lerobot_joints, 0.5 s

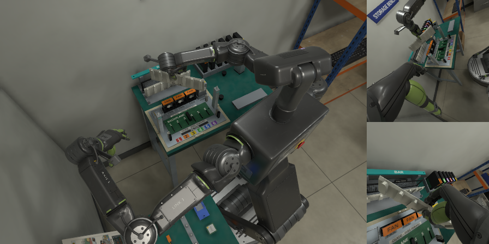R joints 90 -7 -90 57 -121 110 -62, 562 14 188, -2 0 -100, 51 -86 -1, 7, tips 15 34 124, 24 56 126, 6 57 125, -10 42 56, -22 42 51. L joints 136 97 -116 99 -61 89 128, 346 447 270, -1 -1 -100, -49 87 -1, 96, tips 15 12 123, 21 -106 124, 4 -106 125, -13 -107 122, -28 -104 102. Torso joints 464. Base. Camera -139 502 1136, 42 -31 -85, -63 -78 -2
{"right_j1.pos": 90.0, "right_j2.pos": -6.8, "right_j3.pos": -90.3, "right_j4.pos": 57.5, "right_j5.pos": -121.0, "right_j6.pos": 109.8, "right_j7.pos": -61.9, "right_grip.pos": 7, "right_thumb_x.pos": 14.6, "right_thumb_y.pos": 34.3, "right_thumb_z.pos": 124.0, "right_index_x.pos": 24.0, "right_index_y.pos": 55.9, "right_index_z.pos": 125.9, "right_middle_x.pos": 5.8, "right_middle_y.pos": 56.7, "right_middle_z.pos": 125.4, "right_ring_x.pos": -10.3, "right_ring_y.pos": 42.1, "right_ring_z.pos": 55.8, "right_little_x.pos": -21.8, "right_little_y.pos": 41.7, "right_little_z.pos": 50.6, "left_j1.pos": 135.9, "left_j2.pos": 97.0, "left_j3.pos": -115.8, "left_j4.pos": 98.6, "left_j5.pos": -60.9, "left_j6.pos": 89.2, "left_j7.pos": 127.6, "left_grip.pos": 100, "left_thumb_x.pos": 15.1, "left_thumb_y.pos": 12.0, "left_thumb_z.pos": 123.1, "left_index_x.pos": 21.1, "left_index_y.pos": -105.7, "left_index_z.pos": 124.2, "left_middle_x.pos": 4.0, "left_middle_y.pos": -106.2, "left_middle_z.pos": 125.3, "left_ring_x.pos": -12.6, "left_ring_y.pos": -106.9, "left_ring_z.pos": 121.5, "left_little_x.pos": -28.2, "left_little_y.pos": -104.4, "left_little_z.pos": 102.2, "t1.pos": 463.9, "forward.pos": 0.0, "left.pos": 0.0, "turn_left.pos": 0.0}

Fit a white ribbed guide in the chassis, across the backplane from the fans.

{"right_j1.pos": 96.4, "right_j2.pos": -15.6, "right_j3.pos": -103.6, "right_j4.pos": 43.8, "right_j5.pos": -93.0, "right_j6.pos": 115.8, "right_j7.pos": -35.0, "right_grip.pos": 0, "right_thumb_x.pos": 16.3, "right_thumb_y.pos": 50.6, "right_thumb_z.pos": 118.9, "right_index_x.pos": 22.1, "right_index_y.pos": 45.8, "right_index_z.pos": 121.7, "right_middle_x.pos": 5.8, "right_middle_y.pos": 48.1, "right_middle_z.pos": 120.9, "right_ring_x.pos": -10.5, "right_ring_y.pos": 42.4, "right_ring_z.pos": 55.7, "right_little_x.pos": -21.1, "right_little_y.pos": 40.9, "right_little_z.pos": 51.0, "left_j1.pos": 134.3, "left_j2.pos": 96.9, "left_j3.pos": -114.3, "left_j4.pos": 98.6, "left_j5.pos": -60.7, "left_j6.pos": 89.1, "left_j7.pos": 127.6, "left_grip.pos": 100, "left_thumb_x.pos": 15.0, "left_thumb_y.pos": 12.0, "left_thumb_z.pos": 123.1, "left_index_x.pos": 21.1, "left_index_y.pos": -105.6, "left_index_z.pos": 124.2, "left_middle_x.pos": 4.0, "left_middle_y.pos": -106.2, "left_middle_z.pos": 125.3, "left_ring_x.pos": -12.6, "left_ring_y.pos": -106.9, "left_ring_z.pos": 121.5, "left_little_x.pos": -28.2, "left_little_y.pos": -104.3, "left_little_z.pos": 102.2, "t1.pos": 463.3, "forward.pos": 0.1, "left.pos": 0.0, "turn_left.pos": 0.0}
